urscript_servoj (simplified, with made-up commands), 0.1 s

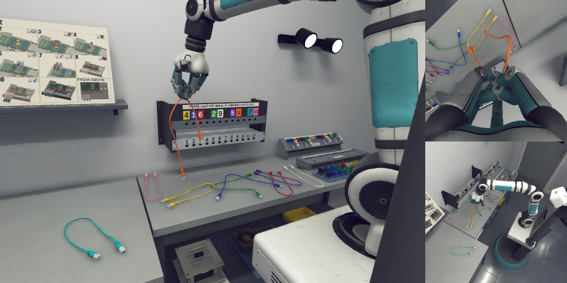R joints -25 3 90 -1 69 21, 552 225 1245, 28 11 -96, 96 5 28, 9, tips 0 6 138, -14 5 114, 7 14 139, -6 15 139, 21 8 89. Torso joints 654. Base. Camera -142 447 1308, 87 -40 -27, -41 -91 2
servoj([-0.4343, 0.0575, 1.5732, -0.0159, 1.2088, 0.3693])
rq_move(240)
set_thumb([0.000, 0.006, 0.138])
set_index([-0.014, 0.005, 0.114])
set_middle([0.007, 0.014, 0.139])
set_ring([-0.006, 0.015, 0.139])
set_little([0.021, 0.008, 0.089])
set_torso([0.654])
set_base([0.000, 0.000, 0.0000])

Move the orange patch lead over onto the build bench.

servoj([-0.4856, 0.1000, 1.5272, -0.0147, 1.2102, 0.7022])
rq_move(255)
set_thumb([0.000, 0.022, 0.120])
set_index([-0.019, 0.006, 0.107])
set_middle([0.002, 0.003, 0.131])
set_ring([-0.002, 0.003, 0.132])
set_little([0.020, 0.007, 0.093])
